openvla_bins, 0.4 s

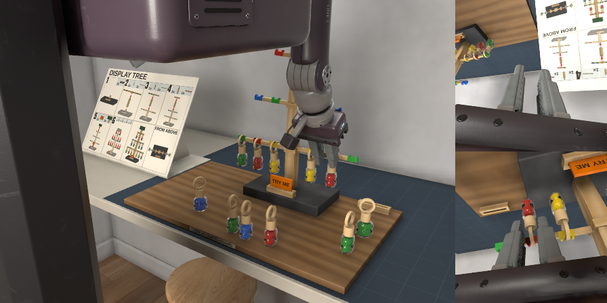R 212 15 850, 31 68 66, -79 -21 58, 21. L -229 -229 999, 47 75 46, -39 -29 87, 21. Base. Camera 432, -1 -95 -32

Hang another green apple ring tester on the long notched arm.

119 120 113 128 128 128 58 128 128 128 128 128 128 58 128 128 128
